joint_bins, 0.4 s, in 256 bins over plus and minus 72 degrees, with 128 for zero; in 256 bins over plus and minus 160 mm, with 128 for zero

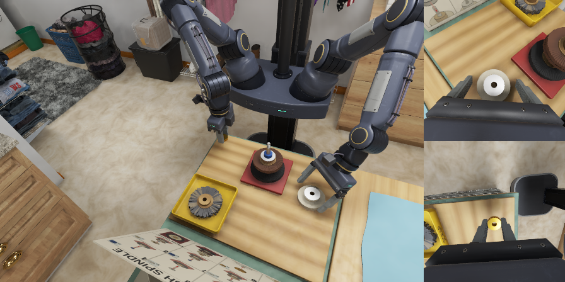R joints -1 40 27 99 -41 61 -41, 458 -81 70, 0 0 -100, -100 0 0, 29. L joints 21 35 5 96 20 29 97, 562 254 44, 41 -41 -82, -71 -70 0, 98. Torso joints 511. Base. Camera 1016 240 752, -56 -38 -74, -44 89 -12

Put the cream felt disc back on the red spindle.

128 128 128 128 128 128 128 2 130 131 129 128 129 126 126 227 128 128 128 128
